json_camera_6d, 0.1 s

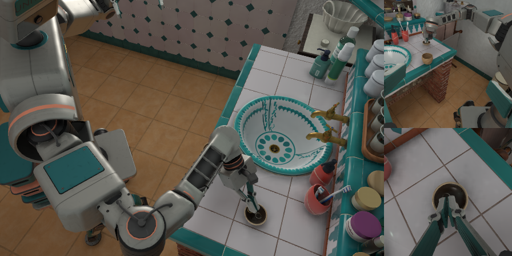R 198 253 890, 41 82 40, -72 56 -41, 2. L -183 -416 992, 27 94 -22, -96 25 -10, 144. Camera 917, 0 -59 -80
{"right": {"position": [0.198, 0.253, 0.890], "rotation": [0.561, 0.119, -0.819, -0.719, 0.561, -0.411], "gripper": 0.002}, "left": {"position": [-0.183, -0.416, 0.992], "rotation": [0.034, -0.239, -0.971, -0.963, 0.250, -0.095], "gripper": 0.144}}

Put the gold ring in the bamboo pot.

{"right": {"position": [0.169, 0.194, 0.892], "rotation": [0.563, 0.120, -0.818, -0.720, 0.557, -0.414], "gripper": 0.000}, "left": {"position": [-0.183, -0.416, 0.992], "rotation": [0.034, -0.239, -0.970, -0.963, 0.250, -0.096], "gripper": 0.144}}
